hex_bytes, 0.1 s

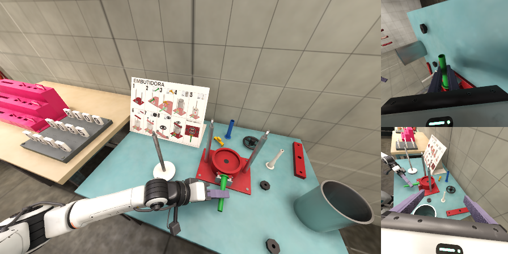R 494 234 187, -57 57 59, 72 0 69, 128. L 122 508 174, 83 53 16, -55 82 17, 15. Base. Camera 560, 0 68 73, 100 0 0

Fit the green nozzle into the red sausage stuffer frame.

80080080080080080000080E83181F800800800E9C800800800
